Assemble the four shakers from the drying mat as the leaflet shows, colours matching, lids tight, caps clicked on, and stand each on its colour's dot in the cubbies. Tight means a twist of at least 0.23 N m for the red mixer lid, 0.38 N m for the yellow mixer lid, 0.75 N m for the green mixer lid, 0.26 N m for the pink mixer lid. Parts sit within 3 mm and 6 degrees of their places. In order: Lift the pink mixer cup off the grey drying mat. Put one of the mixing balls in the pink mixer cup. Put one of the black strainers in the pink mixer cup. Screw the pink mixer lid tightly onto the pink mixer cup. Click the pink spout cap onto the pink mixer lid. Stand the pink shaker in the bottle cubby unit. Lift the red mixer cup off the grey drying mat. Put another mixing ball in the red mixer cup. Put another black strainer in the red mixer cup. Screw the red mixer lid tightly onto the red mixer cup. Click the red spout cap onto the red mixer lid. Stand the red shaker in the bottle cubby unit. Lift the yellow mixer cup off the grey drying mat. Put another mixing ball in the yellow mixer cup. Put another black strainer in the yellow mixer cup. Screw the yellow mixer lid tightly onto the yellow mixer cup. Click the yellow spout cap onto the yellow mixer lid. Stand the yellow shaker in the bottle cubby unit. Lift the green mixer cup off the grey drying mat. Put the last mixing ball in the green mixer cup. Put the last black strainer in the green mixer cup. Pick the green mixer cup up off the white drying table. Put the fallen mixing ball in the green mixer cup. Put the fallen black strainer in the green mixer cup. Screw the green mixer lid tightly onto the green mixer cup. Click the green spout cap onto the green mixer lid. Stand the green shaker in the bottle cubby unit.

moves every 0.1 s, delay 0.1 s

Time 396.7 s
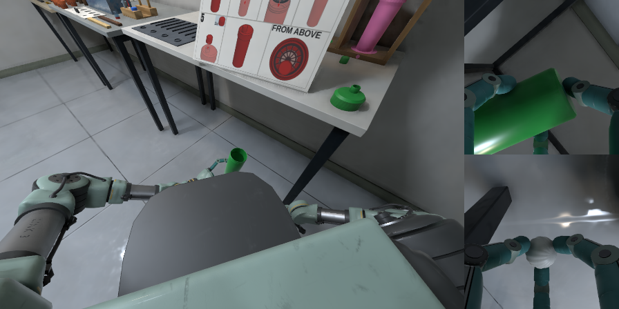C552 R552703313484597520403489478028t500478646i519511646m481511646e614606277 L494645340584518552477597502058t500533646i533480646m466479646e393591292 E485552

R469433494498500512500i483489491m517489491 L503566484497497507500e520539486
R470433498498500512500 L503565482497497507500e519542481
R469433502498501512500 L502564480497497507500
R469433507498501511500 L502563479496497506500
R468434511499501511500 L502556480496498506500
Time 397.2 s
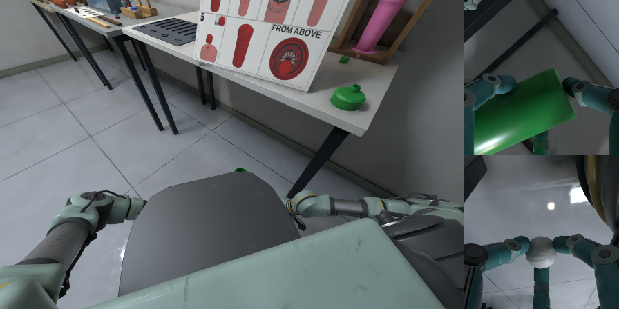C552 R540677312469593518406473479028t500477646i519511646m481511646e620596281 L495672334580528553468595497058t500533645i533480646m466479646e401606285 E485552

R468435516499501511500 L501547483497498505500
R468437520499502511500 L501530489
R468439524499502511500 L500516494499499502500
R466441527500502510500
R464445529500502510500
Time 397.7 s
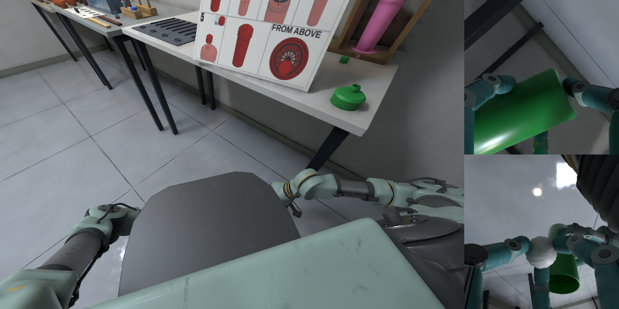C552 R528655319458589518410461481028t500477646i519511646m481511646e620591288 L496684329577533554464593494058t500533645i533480646m466479646e406613281 E485552

R458460529500502510500
R455478528500502510500
R459502521500502508500
R467518513
R480520505
